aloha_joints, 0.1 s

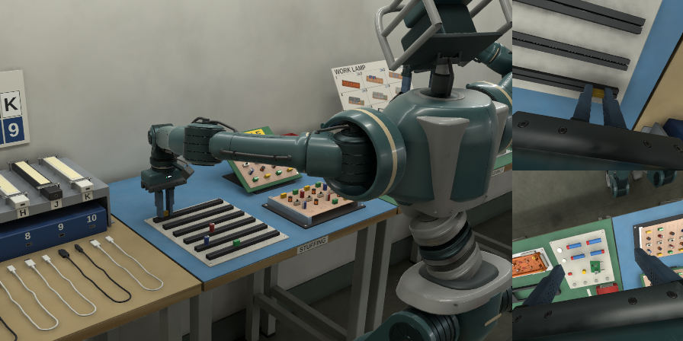R joints 129 76 -93 120 -63 115 -130, 311 -332 309, 0 0 -100, 0 100 0, 110. L joints 87 36 -106 55 -82 75 -162, 594 322 24, 0 0 -100, 0 100 0, 17. Torso joints 353. Base. Camera -688 1099 732, 71 -60 -37, -64 -77 3
[1.526, 0.622, -1.842, 0.952, -1.423, 1.311, -2.824, 0.16, 2.248, 1.327, -1.616, 2.091, -1.095, 2.005, -2.274, 1.00, 0.353, 0.000, 0.000, 0.000]

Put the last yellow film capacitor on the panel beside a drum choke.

[1.556, 0.637, -1.838, 0.985, -1.424, 1.337, -2.807, 0.14, 2.248, 1.327, -1.616, 2.091, -1.095, 2.005, -2.274, 1.00, 0.353, 0.000, 0.000, 0.000]
